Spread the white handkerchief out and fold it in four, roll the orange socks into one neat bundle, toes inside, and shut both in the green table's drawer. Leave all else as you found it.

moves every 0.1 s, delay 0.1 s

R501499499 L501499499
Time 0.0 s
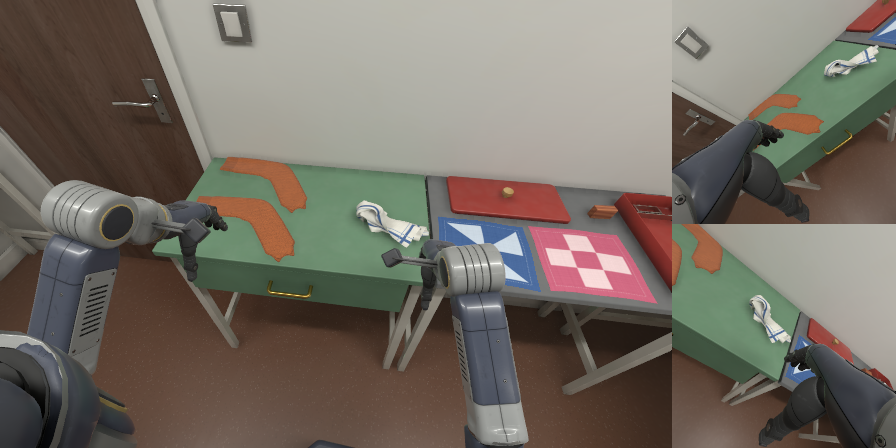C548 R546640337500600500518500598096t515488623i521606624m504606625r487607622l472604602e553634249 L439617338500600500482500402096t515512623i521394624m504394625r487393622l472396602e407620265

B503503500
R501500499 B509509501
B518518503
B526527505
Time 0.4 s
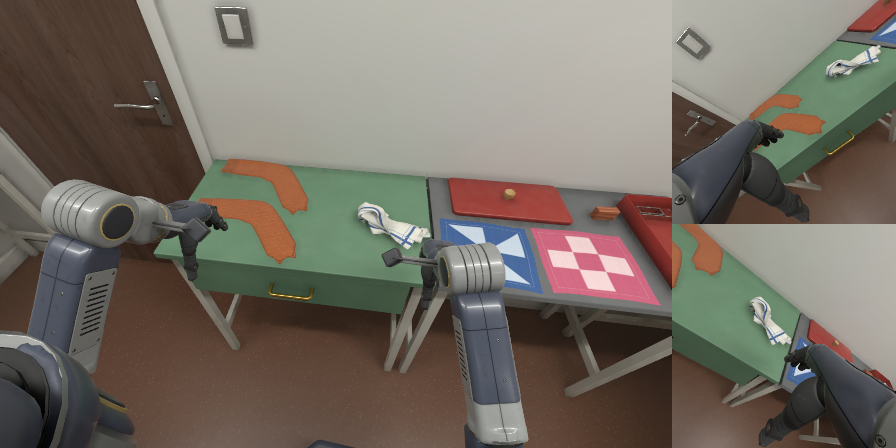C548 R546639338500600500518500598096t515488623i521606624m504606625r487607622l472604602e553634250 L438616339500600500482500402096t515512623i521394624m504394625r487393622l472396602e406620266

B533534506
B538539506
B542543507
B544545507
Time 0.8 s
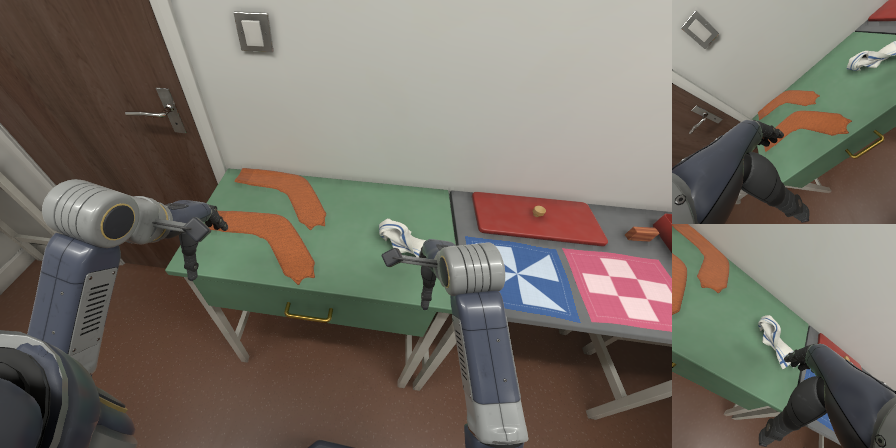C548 R546640337500600500518500598096t515488623i521606624m504606625r487607622l472604602e555634247 L439617339500600500482500402096t515512623i521394624m504394625r487393622l472396602e408620263

B543544507
R500499498 B541541507
B537538506
B531532505
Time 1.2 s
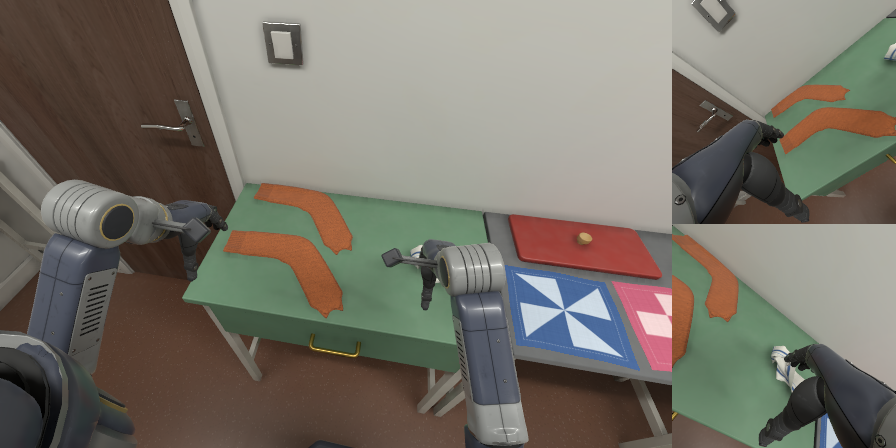C548 R546640336500600500518500598096t515488623i521606624m504606625r487607622l472604602e555634246 L439617338500600500482500402096t515512623i521394624m504394625r487393622l472396602e409620262

B524525504
L502498496 B516516503
B508507501
hold
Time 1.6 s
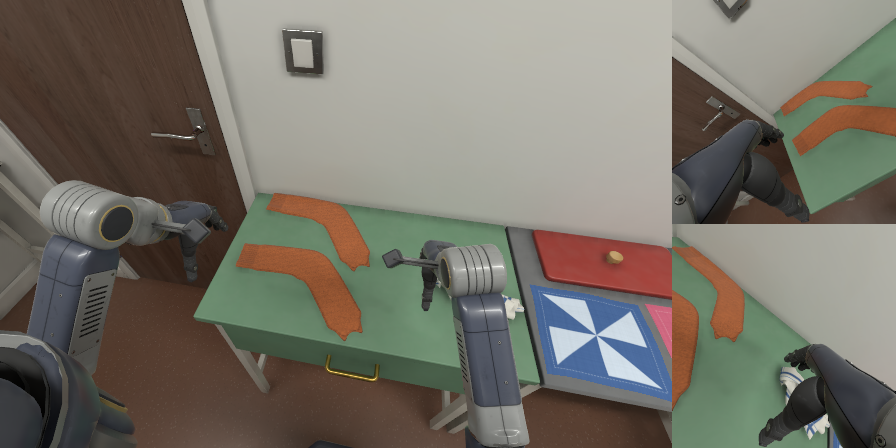C549 R547640336500600500518500598096t515488623i521606624m504606625r487607622l472604602e555634247 L439617337500600500482500402096t515512623i521394624m504394625r487393622l472396602e408620264

hold
hold
hold
hold
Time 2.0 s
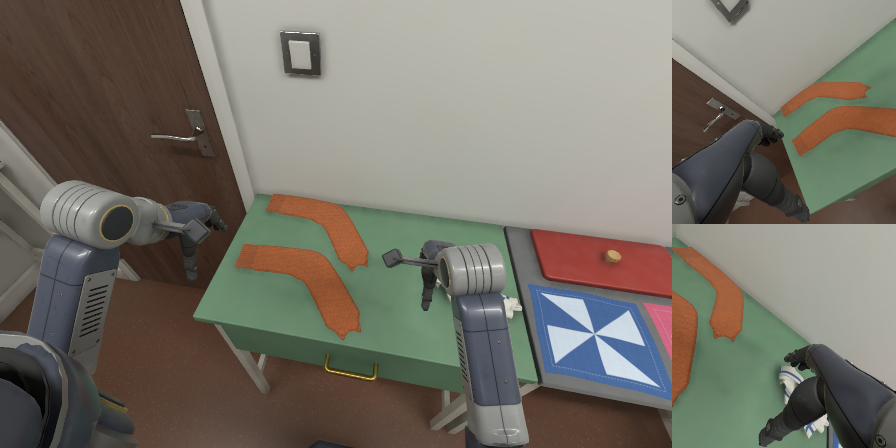C548 R546639337500600500518500598096t515488623i521606624m504606625r487607622l472604602e553634250 L439616338500600500482500402096t515512623i521394624m504394625r487393622l472396602e406620266

hold
hold
hold
R501501498 L501501498
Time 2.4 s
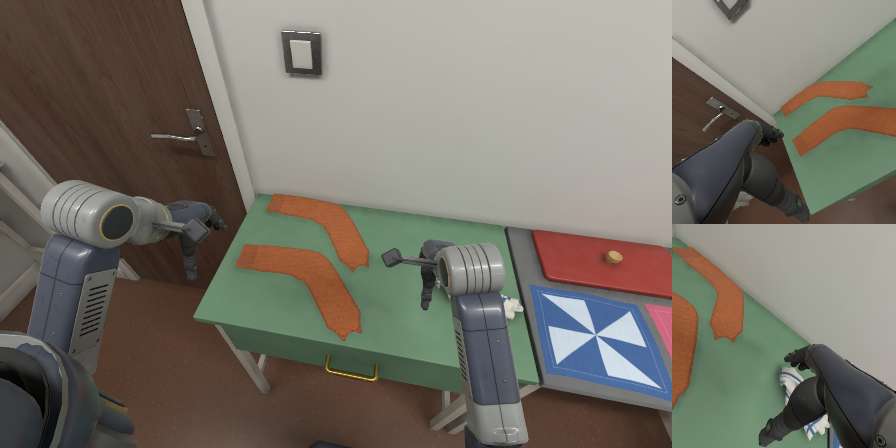C548 R546640337500600500518500598096t515488623i521606624m504606625r487607622l472604602e553634249 L439617338500600500482500402096t515512623i521394624m504394625r487393622l472396602e407620265

R500507499e500507501 L501507499e500507501
R500515500e500516502 L500515500e499515502
R501520500e500521501 L500519499e499520502
R501519499e500520501 L501518499e499520502
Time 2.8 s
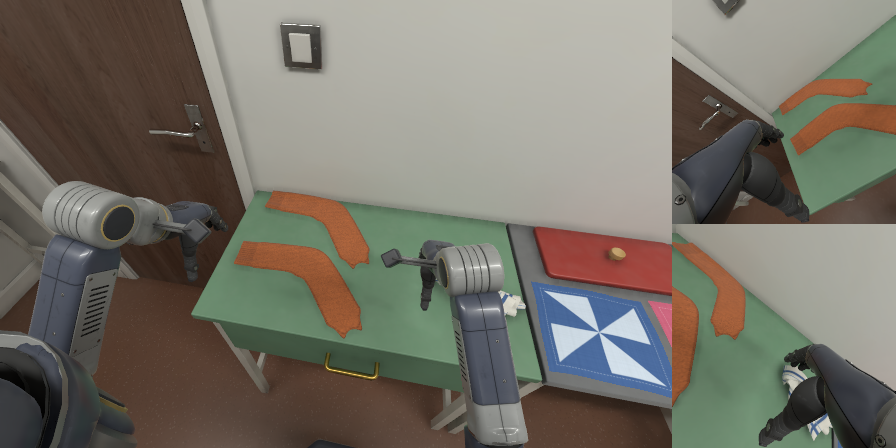C548 R546640337500600500518500598096t515488623i521606624m504606625r487607622l472604602e553633249 L439617339500600500482500402096t515512623i521394624m504394625r487393622l472396602e407619265

R501514498e500515501 L501513499e499514501
hold
hold
L501500498
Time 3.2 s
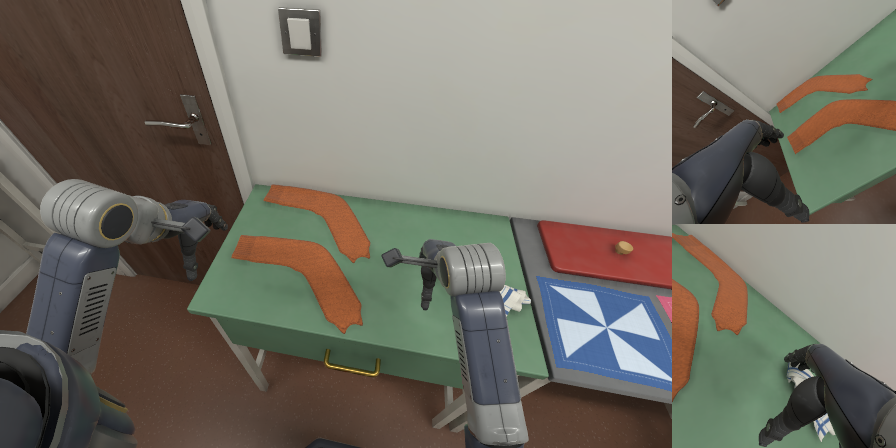C548 R546639337500600500518500598096t515488623i521606624m504606625r487607622l472604602e553634249 L439616339500600500482500402096t515512623i521394624m504394625r487393622l472396602e406620265

hold
hold
R507499498500498500500t500505501i500496501m500495500r500495500l500497502 L506498501500500498500t500495501i500504501m500505500r500505500l500503502
R516498496501495500500t500512501i500488501m500488500r500488500l500491505 L514496503500500495500t500489501i500512501m500512500r500512500l500509505
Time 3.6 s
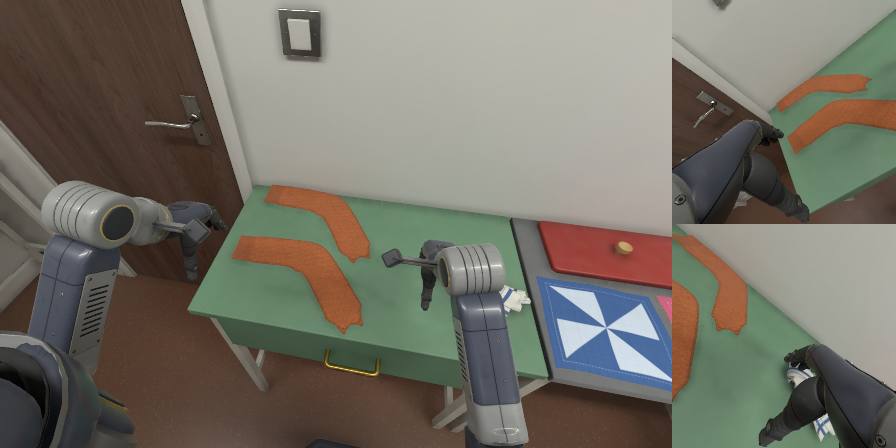C548 R546640337500600500518500598096t515488623i521606624m504606625r487607622l472604602e553634249 L439617338500600500482500402096t515512623i521394624m504394625r487393622l472396602e407620265

R528497493501492500500i500488501m500488500r500488500 L525494507500501491500t500489501i500512501m500512500r500512500
R537497490501489500500t500513500i500488500m500488500r500488500l501491504 L535492510501501487500t500487500i500512500m500512500r500512500l501509504
R544496489501487501500t500512500i500489500m500488500r500488500l501491503 L540490511501501485500t500488500i500511500m500512500r500512500l501510503
R547496489501486500500t500513500i500489500m500488500r500488500l501491502 L543490512500502484500t500488500i500511500m500512500r500512500l501509502
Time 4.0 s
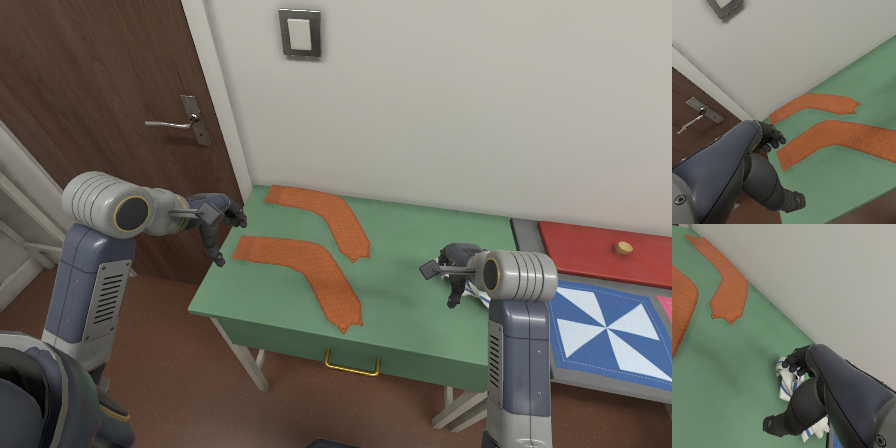C548 R560638334500600501504499600074t515503624i521591626m504592625r488592622l472594607e555635247 L452614343516599500481503402074t515497624i521409626m504408625r488408622l472406607e409620270

R548495489502485500500t500514500i500489500m500488500r500488500l500487501 L544490513501502483500t500488500i500511500m500512500r500512500l500508501e510501515
R547496489502485500500t500512500i500489500m500488500r500488500l500487500 L543491513501501483500t500494500i500501500m500501500r500505500l500505500
R545497490501486500500t500506500i500493500m500492500r500493500l500493500 L543491512501501483500t501482498i500507499m500503499r500504500l500506500
R540500491501488500500t501508499i500495499m500497499r500495500l500495500 L543491512501501483500t500497500i500503500m500503500r500502500l500505500
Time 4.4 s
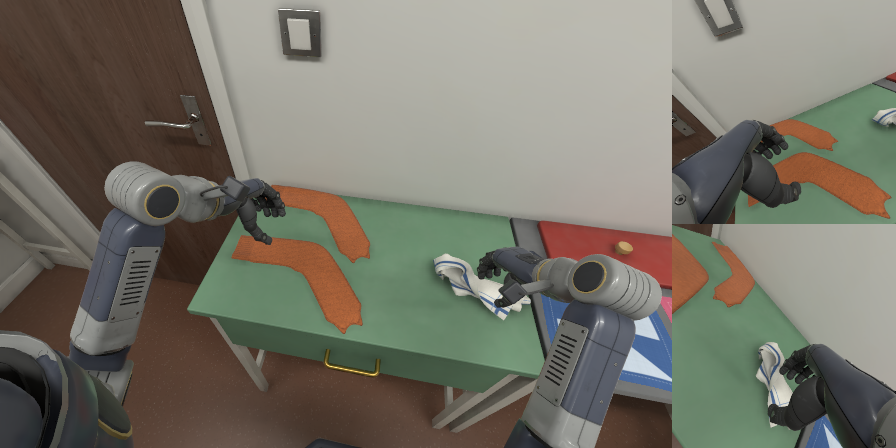C548 R580637330499600503482496598044t515518624i521577626m504576625r488577622l473578609e558634250 L471610349540592500480509402052t515485624i521419626m504419625r488420622l473417609e413621277

R529507497501491500500t500499500i500496500m500497500r500497500l500497500 L543491512501501483500t501489498i500509499m500506499
R517515502500494500500t500502500m500497500r500497500 L543491512500501484500t499506500i500501500m500502500
R506520507t500510498i500494499m500496499 L540492512500501485500t499505500i500499500m500501500r500501500
R499522509t500502500i500499500m500498500l500499500 L535493510501501486500t499507501e511502506
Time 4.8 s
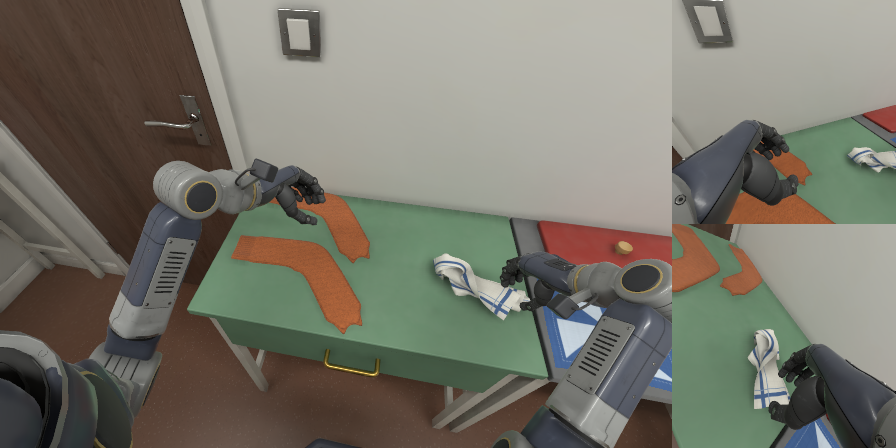C548 R591641329498600504470496595037t515521624i521572626m504572625r488572622l473575609e563632254 L491605355561579499481514403039t515478623i521425625m504423625r488422622l473421609e420623282

R497518507t500509499i500495499m500497500 L525495507501500489500t500503501
R497511504t500496501i500502501m500500501 L515496504501500493500
R498504502 L506497501
L501499499
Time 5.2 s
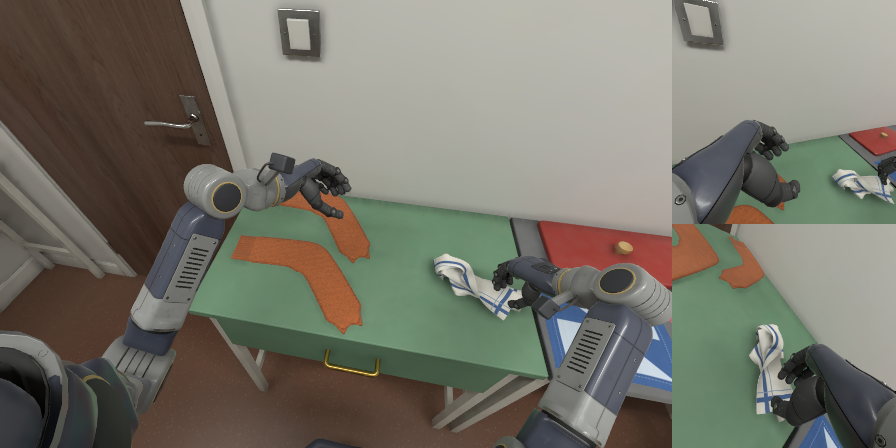C548 R590648332498600504470496595028t515526624i521569625m504570625r488572622l473574609e562633252 L502603358571570499482517403045t515483624i521423625m504423625r488422622l473421609e424623284

Ri500501500m500501500
R500500499
hold
hold
R500499498
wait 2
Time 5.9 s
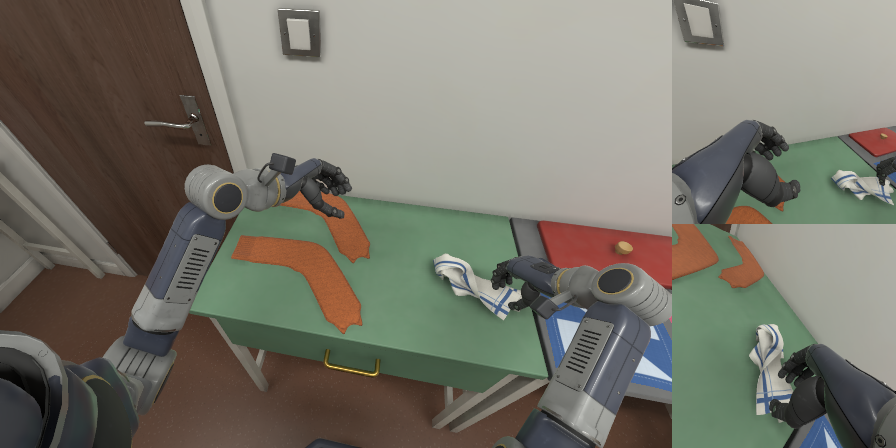C548 R590648333498600504470496595033t515523624i521571626m504571625r488572622l473574609e562633252 L502603358572570499482517403045t515483624i521423625m504423625r488423622l473421609e425624284

hold
R500506499
R501513500
R501518500
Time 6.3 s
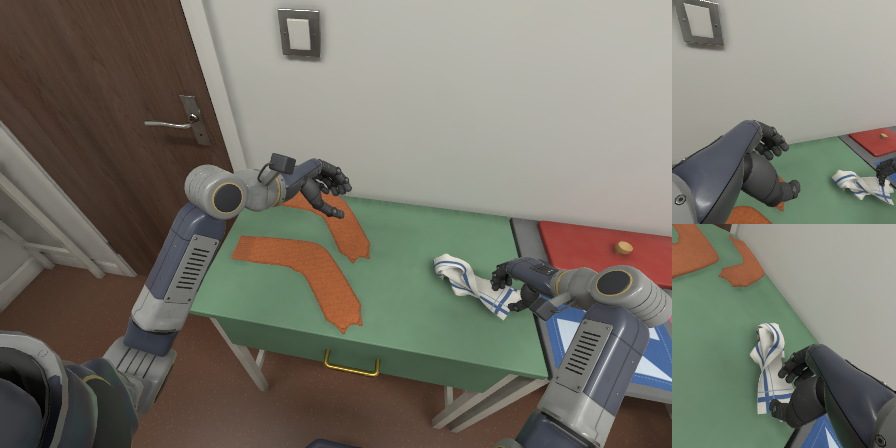C548 R590650332498600504470496595033t515523624i521571626m504571625r488572622l473574609e561633252 L502603358572570499482517403045t515483624i521423625m504423625r488423622l473421609e425624284

R501520500
R501519500
R500515499
R500510499
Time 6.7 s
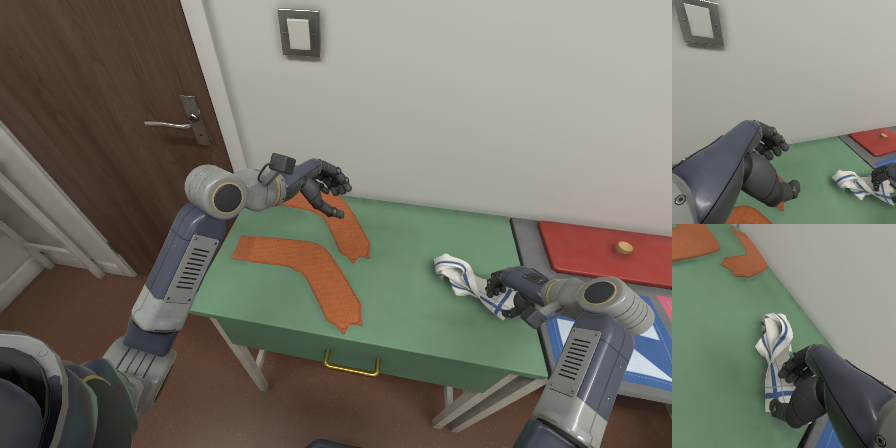C548 R591659333498600504470496595033t515523624i521571626m504571625r488572622l473574609e560634249 L502603358572570499482517403045t515483624i521423625m504423625r488423622l473421609e424623284

R500507499
R500504499
hold
L500499499
Rt499499500
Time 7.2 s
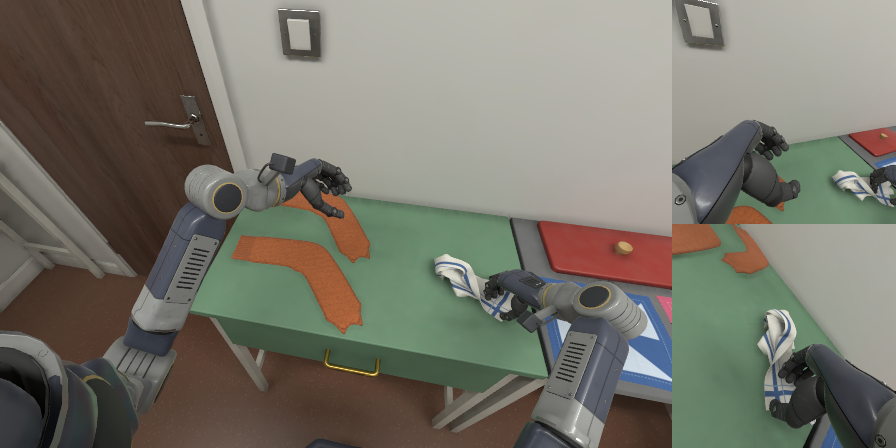C548 R591661333498600504470496595033t515523624i521571625m504571625r488572622l473574609e560634248 L502603358572570499482517403045t515483624i521423625m504423625r488423622l473421609e425623284

Rt500503500i500496500m500496500r500496500l500496500
Rt500504500i500495500m500495500r500495500l500495500
R499501500i500495500r500495500l500495500 L501500499
R499501501t500504500i500494500m500495500r500495500l500495500
R499502502t500503500i500494500m500496500r500495500l500495500
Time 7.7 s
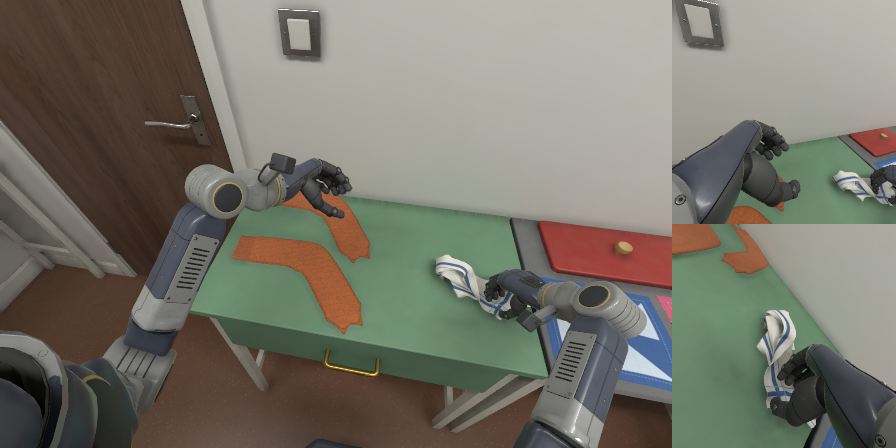C548 R591661333498600504470496595026t515526624i521567626m504567625r488567622l472569609e560634248 L502603358572570499482518403045t515483624i521423625m504423625r488423622l473421609e425623284

R499502502t500503500i500494500m500496500r500495500l500495500
R499502502t500503500i500494499m500496500r500495500l500495500
R499502502t500504500i500494499m500496500r500495500l500495500
R499502502i500494500m500496501r500495500l500495500
